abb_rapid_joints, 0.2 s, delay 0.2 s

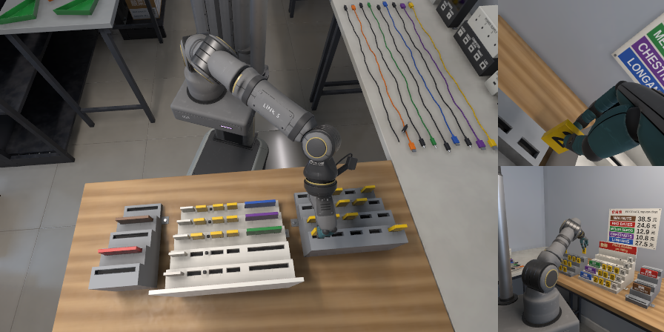R joints -32 51 41 55 -66 55 57, 492 470 1010, 10 4 -99, 93 36 11, 0, tips 13 31 104, 14 47 105, 6 36 56. Torso joints 524. Base. Camera 683 362 1625, -43 -14 -89, -29 96 -1
MoveAbsJ [-32.2,50.6,41.0,54.9,-65.8,54.8,56.8], vmax, fine, tool0;
g_MoveTo 0.0;
Set_thumb [12.8,30.7,104.0];
Set_index [13.5,46.8,105.1];
Set_middle [5.5,36.4,56.5];
Set_torso [524.4];
Set_base [0.0,0.0,0.0];

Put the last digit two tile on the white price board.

MoveAbsJ [-14.3,40.9,43.7,69.0,-59.0,46.9,49.4], vmax, fine, tool0;
Set_thumb [13.6,39.0,101.4];
Set_index [14.4,39.3,102.2];
Set_middle [5.5,36.4,54.7];
Set_base [-0.1,0.1,0.0];
